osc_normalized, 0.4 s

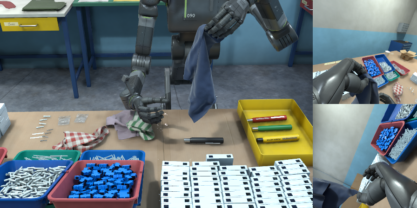R 549 -190 161, 37 89 28, 92 -38 0, 48, tips 15 15 124, 21 78 125, 4 78 125, -13 79 121, -28 81 109. L 553 -40 454, 0 -72 -70, -97 17 -18, 0, tips 16 -46 121, 21 -59 125, 4 -59 124, -12 -55 122, -28 -57 109. Base. Camera 1562 -225 808, -85 1 -53, 2 100 -1

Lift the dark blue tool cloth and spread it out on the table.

[0.130, 0.259, -0.118, 0.119, -0.053, -0.089, 0.00, 0.000, 0.000, 0.000, 0.000, 0.000, 0.000, 0.000, 0.000, 0.000, 0.000, 0.000, 0.000, 0.000, 0.000, 0.000, -0.002, 0.003, 0.001, 0.000, 0.000, 0.000, 1.00, 0.000, 0.000, 0.000, 0.000, 0.000, 0.000, 0.000, 0.000, 0.000, 0.000, 0.000, 0.000, 0.000, 0.000, 0.000, 0.000, 0.000, 0.000]
